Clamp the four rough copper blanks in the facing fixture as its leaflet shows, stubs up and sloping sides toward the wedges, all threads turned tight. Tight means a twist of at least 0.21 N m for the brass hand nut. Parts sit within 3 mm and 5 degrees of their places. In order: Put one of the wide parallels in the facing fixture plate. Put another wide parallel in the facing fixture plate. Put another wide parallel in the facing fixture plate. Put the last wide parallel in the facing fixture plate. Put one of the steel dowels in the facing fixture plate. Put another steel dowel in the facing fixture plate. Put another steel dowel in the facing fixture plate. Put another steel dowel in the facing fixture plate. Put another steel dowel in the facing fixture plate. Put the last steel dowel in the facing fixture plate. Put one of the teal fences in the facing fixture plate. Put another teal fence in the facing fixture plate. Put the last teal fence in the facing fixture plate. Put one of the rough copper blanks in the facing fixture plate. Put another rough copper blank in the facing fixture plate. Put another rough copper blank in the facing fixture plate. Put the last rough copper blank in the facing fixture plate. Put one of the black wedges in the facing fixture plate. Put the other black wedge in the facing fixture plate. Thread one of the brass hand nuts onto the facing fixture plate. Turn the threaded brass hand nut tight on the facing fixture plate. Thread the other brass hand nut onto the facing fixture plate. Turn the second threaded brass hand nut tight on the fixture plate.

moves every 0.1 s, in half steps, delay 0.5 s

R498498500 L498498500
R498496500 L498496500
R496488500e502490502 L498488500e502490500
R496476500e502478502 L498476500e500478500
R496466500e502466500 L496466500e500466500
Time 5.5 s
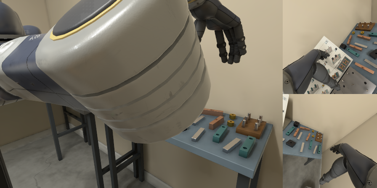C517 R542514358500600500591500542096t515488623i521606624m504606625r487607622l472604602e499504283 L511531472500600500409500458096t515512623i521394624m504394625r487393622l472396602e428524489

R496458500e502460502 L496458498e500460500
R498450498e502456504 L498450500e504456498
R498450500e502456504 L498450500e506456498
R498460500e502462504 L498460500e502462498
R498460500e502462502 L498460500e502462498
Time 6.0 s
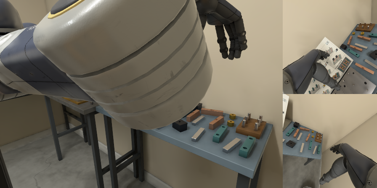C517 R542510358500600500591500542096t515488623i521606624m504606625r487607622l472604602e499501283 L511527472500600500409500458096t515512623i521394624m504394625r487393622l472396602e428521489

R498456500e502458502 L498458500e502458500
R496464500e502464502 L496464500e500464500
R496464500e502464502 L496464500e500464500
R498462498e502462502 L498462500e502462498
R498456498e502458502 L498456500e502458498
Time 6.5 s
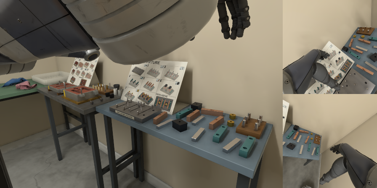C517 R542497358500600500591500542096t515488623i521606624m504606625r487607622l472604602e499490284 L511515472500600500409500458096t515512623i521394624m504394625r487393622l472396602e429509489

R498454500e502456502 L496454498e502456498
R496454500e502456502 L496454498e502456500
R496460500e502462502 L498460500e502460500
R498462500e502464502 L498462500e502464498
R498460500e502462502 L498460500e502462498
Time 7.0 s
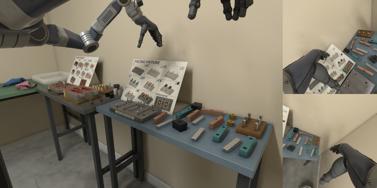C517 R542487358500600500591500541096t515488623i521606624m504606625r487607622l472604602e499479284 L511504472500600500409500458096t515512623i521394624m504394625r487393622l472396602e428498489

R498458500e502460502 L498458500e500460500
R496460500e502460502 L496460500e500460500
R496462500e500460500 L496462500e500462500
R496466500e500466500 L496466500e500466500
R498474500e502474500 L498474500e500472500
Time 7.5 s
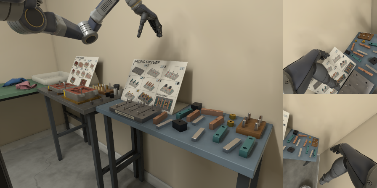C517 R542475358500600500591500541096t515488623i521606624m504606625r487607622l472604602e499467284 L511492472500600500409500458096t515512623i521394624m504394625r487393622l472396602e429487489

R498486500e502484500 L498486500e500484498
hold
hold
hold
hold
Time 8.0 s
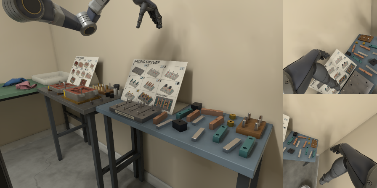C517 R542465358500600500591500542096t515488623i521606624m504606625r487607622l472604602e499456283 L511482472500600500409500458096t515512623i521394624m504394625r487393622l472396602e428476489

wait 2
Ri501500500r500492501l500499501
Ri502500500m501500500r500462496l502480507
Rm502500500r502437471l505448498
Ri502500500m502500500r502447450l507438471
Rr502474452l505459452
